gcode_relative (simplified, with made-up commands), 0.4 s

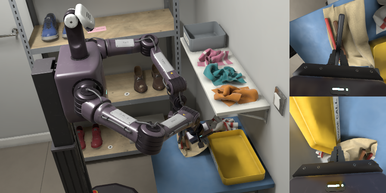R 575 -133 77, 42 28 -86, -90 0 -44, 2. L 477 -28 57, 5 -4 -100, 91 -42 6, 13. Base. Camera 240 -1318 1207, 4 82 -57, 99 -12 -9

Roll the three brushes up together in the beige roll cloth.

T1 G91 G1 X-1.1 Y0.5 Z-3.2 A0.0 B0.0 C0.0 S0.0
T2 G91 G1 X29.2 Y-6.7 Z-5.5 A-4.7 B-1.4 C14.9 S8.5
